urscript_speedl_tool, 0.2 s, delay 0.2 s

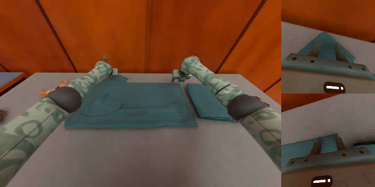R 262 423 557, 0 87 49, 100 1 -1, 41. L -214 424 642, 1 66 75, 100 0 -1, 45. Base. Head 0 45. Camera 1218, 0 71 71, 100 0 0

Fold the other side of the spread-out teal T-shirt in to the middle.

speedl(in_tool([-0.014, 0.000, 0.031, 0.00, 0.00, 0.00]), a=5) # right
rq_move(159) # right
speedl(in_tool([-0.027, -0.003, 0.013, 0.00, 0.00, 0.00]), a=5) # left
rq_move(151) # left
set_base([0.000, 0.000, 0.00])
set_head([0.00, 0.00])
